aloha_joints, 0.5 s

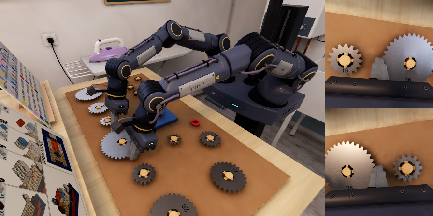R joints -6 74 17 34 -35 62 21, 737 -70 32, 28 13 -95, 0 -99 -13, 0. L joints -8 72 -1 36 -16 59 13, 737 94 31, 27 -12 -95, 0 -99 13, 0. Torso joints 507. Base. Camera 881 472 482, -46 -69 -56, -83 56 0
[-0.147, 1.259, -0.019, 0.623, -0.272, 1.024, 0.230, 0.00, -0.098, 1.300, 0.288, 0.588, -0.605, 1.074, 0.360, 0.00, 0.507, 0.000, 0.000, 0.000]

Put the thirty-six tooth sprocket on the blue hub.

[-0.173, 1.204, -0.016, 0.652, -0.266, 1.052, 0.243, 0.00, -0.114, 1.238, 0.291, 0.629, -0.592, 1.099, 0.374, 0.00, 0.508, 0.000, 0.000, 0.000]
